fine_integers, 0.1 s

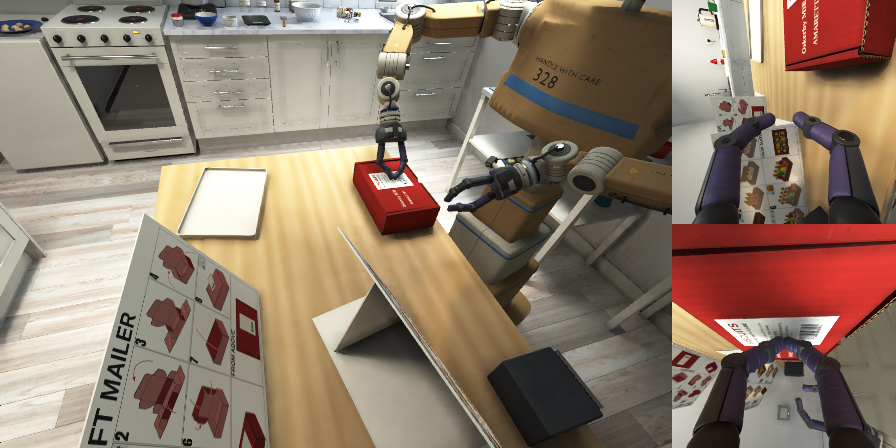R 478 -166 929, 23 61 -76, -94 34 -1, 0, tips 0 -6 145, 0 4 146. L 491 52 993, 78 -39 -49, -48 13 -87, 20, tips 0 19 146, 0 -18 147. Base. Camera 1051 377 1465, -41 -58 -70, -85 52 6
47816,-16588,92872,-14444,20479,5237,0,0,-593,14510,0,445,14640,49076,5169,99349,-13373,19431,-12036,1977,0,1856,14580,0,-1780,14667,0,0,0

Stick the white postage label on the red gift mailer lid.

47793,-16644,92909,-14479,20596,5268,25,0,809,13818,0,-1844,13402,49161,5171,99217,-13378,19441,-12019,1998,0,1872,14582,0,-1792,14663,-20,12,2
